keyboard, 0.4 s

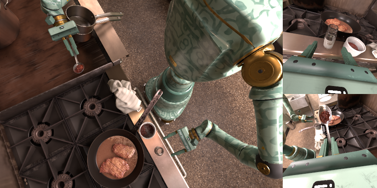R -292 701 373, 36 48 -80, -91 0 -41, 10. L 148 926 -32, -84 38 -38, -41 0 91, 79. Camera 1907, 1 97 25, 100 -1 0

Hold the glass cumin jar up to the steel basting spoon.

R> x10 L> a6 f2 s3 x5
